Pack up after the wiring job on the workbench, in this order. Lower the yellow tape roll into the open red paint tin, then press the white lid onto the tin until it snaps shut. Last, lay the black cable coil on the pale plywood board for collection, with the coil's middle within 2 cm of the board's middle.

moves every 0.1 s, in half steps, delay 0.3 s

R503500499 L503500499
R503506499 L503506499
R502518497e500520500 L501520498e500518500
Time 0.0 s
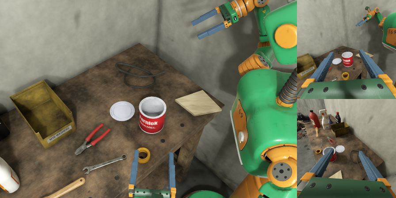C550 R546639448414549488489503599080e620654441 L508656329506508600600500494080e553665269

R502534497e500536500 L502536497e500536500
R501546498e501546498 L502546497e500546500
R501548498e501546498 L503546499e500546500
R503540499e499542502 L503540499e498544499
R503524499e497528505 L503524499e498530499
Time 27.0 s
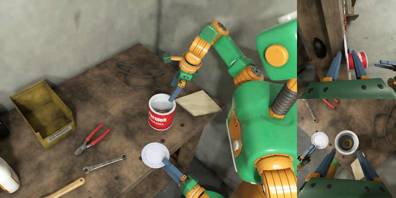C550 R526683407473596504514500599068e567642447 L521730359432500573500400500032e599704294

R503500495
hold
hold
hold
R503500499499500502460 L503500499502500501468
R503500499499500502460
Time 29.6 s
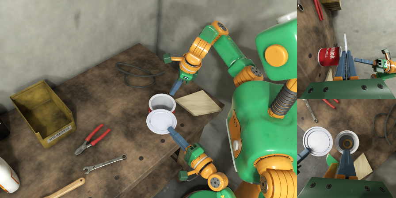C550 R526684407472596504514500599000e567642447 L524693377440500580500400500003e581702283

L515508566500508500500
L513506552
L509504533500504500500
L505502513
hold
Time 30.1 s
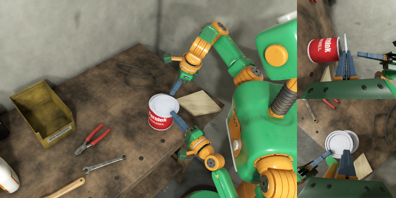C550 R526684407472596504514500599000e567642447 L528695395445499583500400500002e579706298

hold
hold
hold
L501516498
L501530496
L499530494
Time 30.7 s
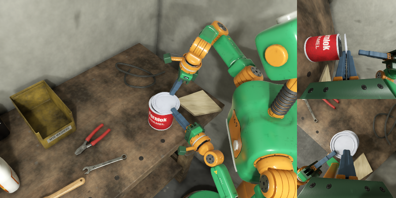C550 R526684407472596504514500599000e567642447 L528696397446500584500400500002e578707300

L501522496
L502512497
hold
hold
L501500498498500499511
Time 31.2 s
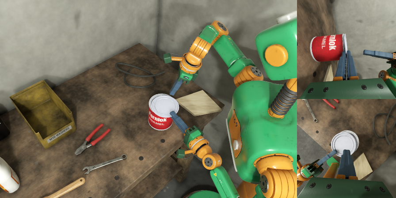C550 R526684407472596504514500599000e567642447 L528702397446499584500400500002e582707300

hold
L501500498500500500500
hold
L503500495
L508498488
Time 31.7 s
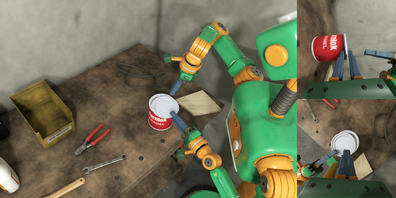C550 R526684407472596504514500599000e567642447 L528702397446500584500400500013e581707300

L512498482
L515498479
L514500480
L508500488
L503500495
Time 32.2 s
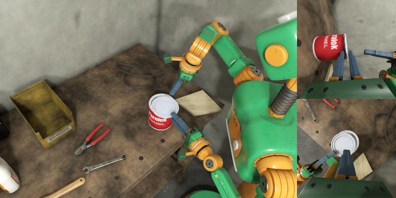C550 R526684407472596504514500599000e567642447 L529702395446500584500400500013e583707297

hold
hold
L502500497500500500486
hold
hold
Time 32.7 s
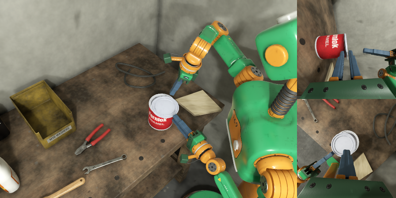C550 R526684407472596504514500599000e567642447 L530702393446500584500400500013e584706296

hold
L500498500
L498498506
L494500513
L492500516
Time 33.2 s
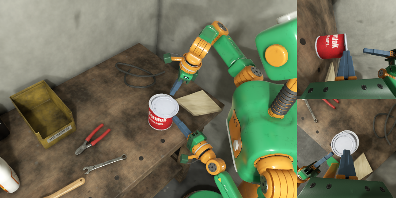C550 R526684407472596504514500599000e567642447 L530702393446500584500400500000e584706296

L492500516
L492500516
L492500512
L495500507
hold
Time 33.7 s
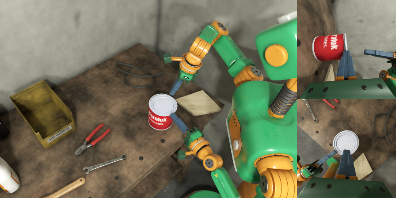C550 R526684407472596504514500599000e567642447 L528702397446500584500400500000e581707300

hold
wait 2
R493516500501500498500 L510500485
R482536502 L520500470
R469554506501500496500 L531500451
R465562505 L539498439
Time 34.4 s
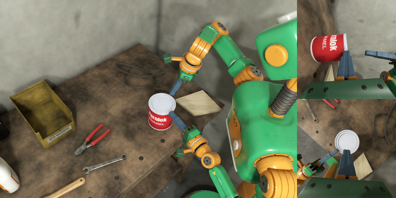C550 R526684407472596504514500599000e566642447 L527702398446500584500400500000e581707301

R473554504499500497500 L543498437
R487540501 L541500441502500501500
R497528501 L532500454
R502524501 L523500467
R500520500 L511500483
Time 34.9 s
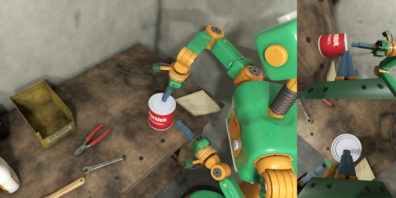C550 R519697408476597503514500599000e564647446 L536702385446501584500400500000e592703287

R501520498
R498522499
hold
hold
hold
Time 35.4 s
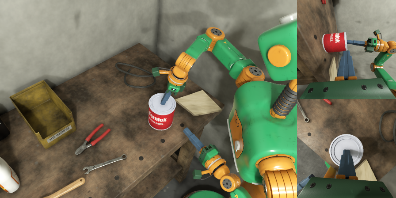C550 R519701408474597504515500599000e564649447 L540702379446500584500400500000e597701284

hold
hold
L491502503
L489502502
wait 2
L494500501
R498516499e500496500 L494496501
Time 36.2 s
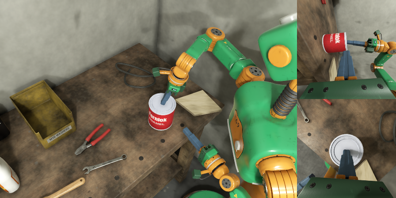C550 R519701408474597504515500599000e564649447 L539702379446499584500400500000e596701284

R498504499e500482500 L494484501e500482500
R498484499e500468500 L497468501e500466500
R498462499e500458500 L498452499e497456498
R501442498e500452500 L501442498e492454497
R504448498e500454500 L504450498e496456499
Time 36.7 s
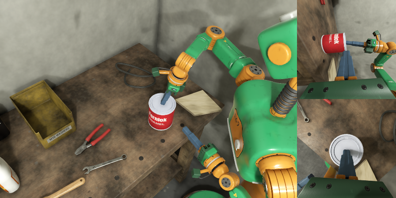C550 R519700409476597504515500599000e564645447 L539698379445500584500400500000e595698284

R505454496e500456500 L504456498e500456500
R504458498e500456500 L503458499e502456501
R501462498e500458500 L501460498e503456502
R501474498e500464500 L501472498e511460505
hold
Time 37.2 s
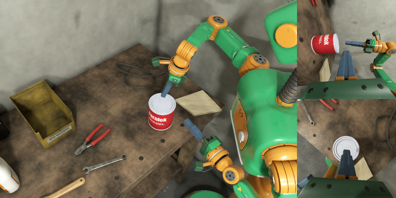C550 R519687408476597503515500599000e564633447 L539685379446500584500400500000e594686284

hold
hold
hold
R501498498
R501500503502500501530
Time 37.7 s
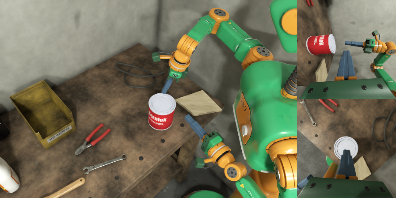C550 R519684409476597504515500599000e564629447 L538682380446500584500400500000e596681285

R496508517502500504500
R492518533502500508500
R486528556503500514500
R479536573505500518500
R476542585505500521500
R474542588507500522500
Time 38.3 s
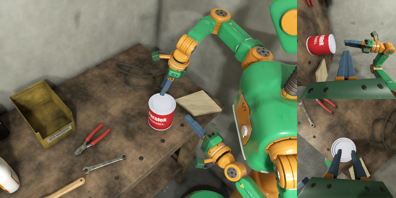C550 R517686414472596504514500599030e570631449 L538682379446500584500400500000e596681284

R474542588509500523500
R474542588509502523500
R474542588509502523500
R474542591509500523500
R474542591508500524500
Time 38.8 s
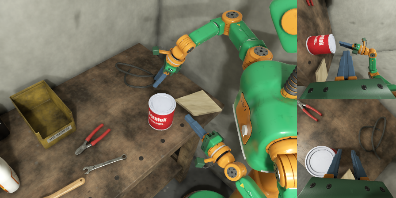C550 R509697436455589509515498599030e583634452 L539682380446500584500400500000e596681284

R475540590506502523500
R477536584507502522500
R478530572508500517500
R483522554505500513500
R490512537503502509500
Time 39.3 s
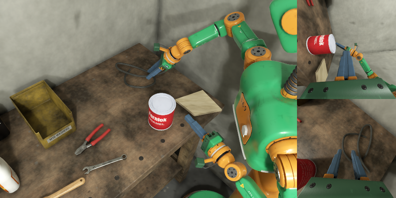C550 R502709459439578513516496599030e583636452 L539682380446500584500400500000e596681284

R496504517
hold
R501498498502500501500
hold
hold
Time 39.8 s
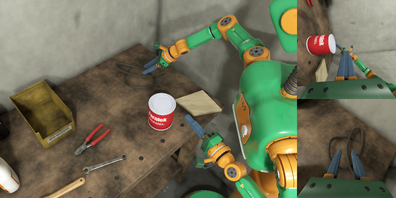C550 R499713470433572515517495598030e580639452 L538682380446500584500400500000e596681284

R494514501503500499500
R489530505503498499500
R483544508503496499500
R476550510503498499500
R474542509503500499500
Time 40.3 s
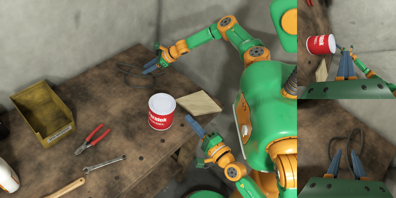C550 R498715470433572516516493598030e577641451 L539682380446500584500400500000e596681284

R477528509503500499500
R480518508
R483514503
R490506500
R498502499
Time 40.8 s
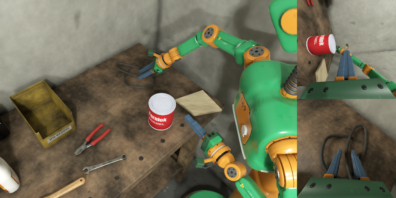C550 R492726473432572516514492599030e562646444 L538682380445500584500400500000e596681284

hold
hold
R504498498502500501470
hold
R502498497500500500500
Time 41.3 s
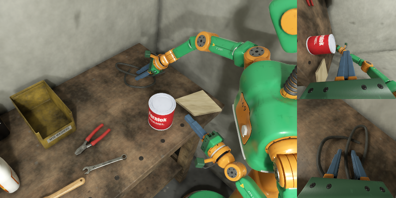C550 R490728473433572516514492599030e560648442 L539682380446500584500400500000e596681284

hold
R504498498
R512494496
R523486494501500503500
R528480490
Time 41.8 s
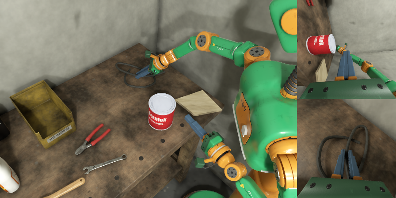C550 R490728473432572516514491599010e560648442 L538682380446500584500400500000e596681284

R531478487499498504500e561498524
R532478485499498504500e563502521
R531474487501498506500e564506517 Le496502499
R528472488e558500511
R528470490503500507500e550494508
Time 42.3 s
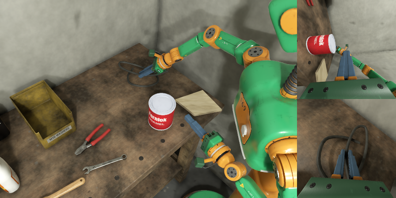C550 R496725472431571516514492599010e573646449 L539682380446500584500400500000e596681284

R529474486e546492507
R532480481501498506500e543492505
R532486474e537494503
R534490472e535492502 L502500497
R532490471500498500500e536494500
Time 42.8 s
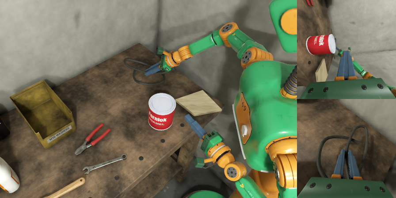C550 R504719470429568516515492599010e586645451 L538682380446500584500400500000e596681284

R535492470500496500500
R541492468
R550494462499498502500e562512487
R558494455498498499500e571518478
R563494451498496499500e575516471
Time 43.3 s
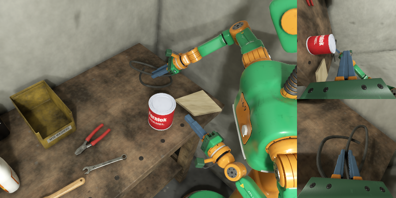C550 R513717464429568516513491599010e597644451 L538682379446500584500400500000e596681284

R571496442499496497500e584520458
R580498436499494497500e599534432
R584500429498492496500e603546403
R584500427497490498500e594544380
R582502425497488498500e577536362
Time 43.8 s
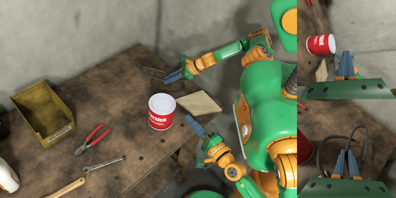C550 R529715453429569515511490599010e618650440 L539682380446500584500400500000e596681284

R581504424498488499500e556526350
R576506428498488499500e534518347
R569506434497488501500e510510357
R552508446497490501500e497504391
R533512462497492501500e490504433
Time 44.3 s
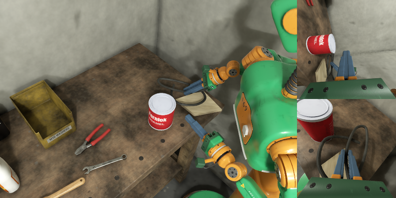C550 R552715435430571510503490599010e637658404 L539682379446500584500400500000e596681284

R516510480e493504468
hold
R498502496
hold
hold
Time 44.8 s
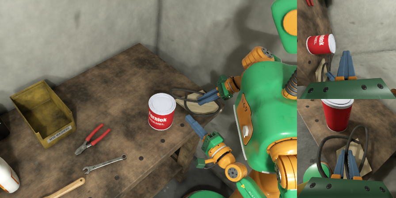C550 R563717426431572504497491600010e636658388 L539682379446500584500400500000e596681284

hold
hold
R494500498
hold
hold
hold
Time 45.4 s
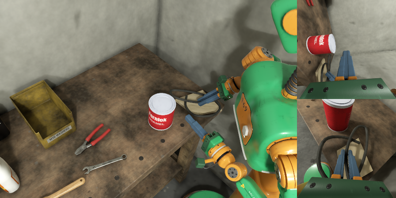C550 R563718426431572504497491600010e636659388 L539682379446500584500400500000e596681284

R508508506
R517516511
R519522515
R515526513
R510524507
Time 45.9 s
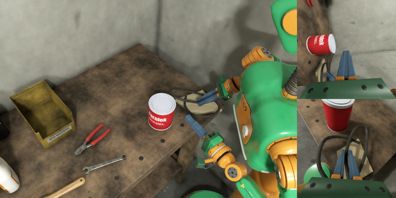C550 R563719426430572504497491600010e636659389 L539682379446500584500400500000e596681284

R504520501
R499512497
hold
hold
hold
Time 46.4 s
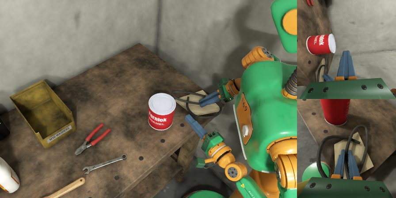C550 R566725429430572504497491600010e635660390 L539682379446500584500400500000e596681284

R498500499500500500522 L498500499500500500540
hold
hold
hold
hold
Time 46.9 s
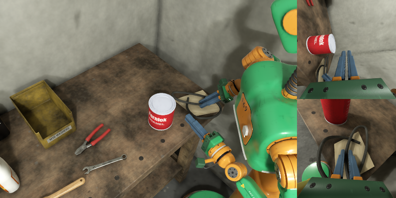C550 R566725428431572504497491600032e635660390 L539682379446500584500400500027e596681284

hold
R500490500
R503472499
R500452507e508484498
R495436521e505490506
R486430539e500506524
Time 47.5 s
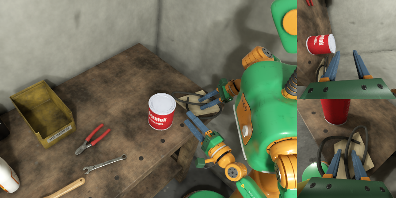C550 R566723429431572504497491600032e636659390 L539682379446500584500400500040e596681284

R478432557e490526544
R477442559500500500500e482536551
R480458547e482530541
R488476528e487520523
R495488511e493510507
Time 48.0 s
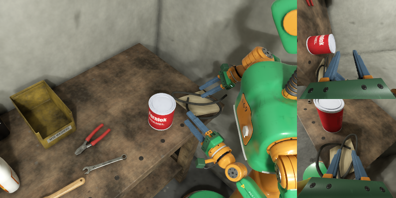C550 R564707438431572504497491600032e635662398 L539682379446500584500400500040e596681284

hold
hold
hold
hold
hold
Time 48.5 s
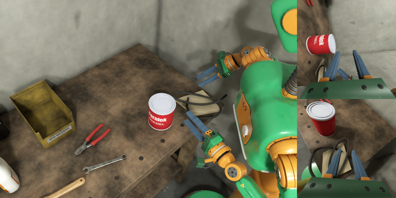C550 R562702443431572504497492600032e633664401 L539682379446500584500400500040e596681284

L502500497
hold
hold
hold
hold
hold
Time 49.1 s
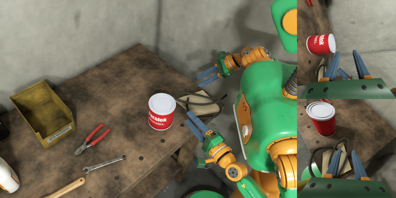C550 R562702443431572504497492600032e633664401 L539682379446500584500400500040e596681284

hold
hold
hold
hold
hold
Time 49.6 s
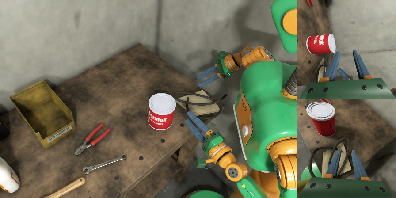C550 R562702443431572504497492600032e633664401 L539682379446500584500400500040e596681284

hold
hold
hold
hold
hold
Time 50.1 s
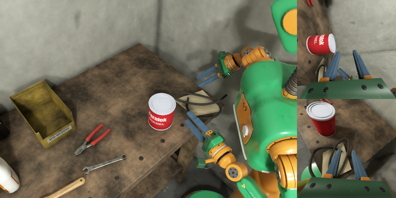C550 R562702443431572504497492600032e633664401 L539682379446500584500400500040e596681284

done
